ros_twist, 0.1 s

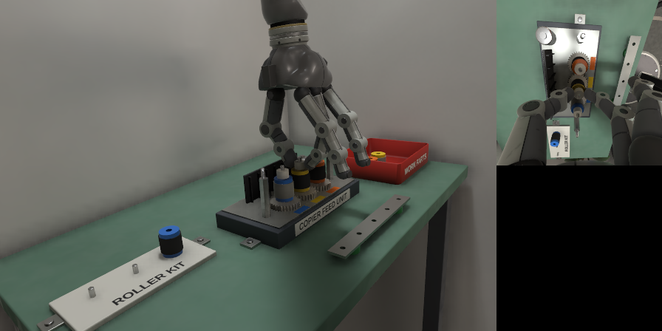R 622 -85 101, -5 -1 -100, -98 -21 5, 16, tips 0 -21 176, 30 95 176, 0 19 178, -30 95 177. Camera 180 319 276, 79 -54 -30, -58 -81 -9

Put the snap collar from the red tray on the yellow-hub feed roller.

twist: {linear: {x: 0.000, y: 0.000, z: 0.000}, angular: {x: 0.00, y: 0.00, z: 0.00}}
gripper: {position: 0.021}
thumb: {thumb_x: 0.000, thumb_y: -0.011, thumb_z: 0.002}
index: {index_x: 0.000, index_y: 0.010, index_z: -0.005}
middle: {middle_x: 0.000, middle_y: 0.000, middle_z: 0.000}
ring: {ring_x: 0.000, ring_y: 0.000, ring_z: 0.000}
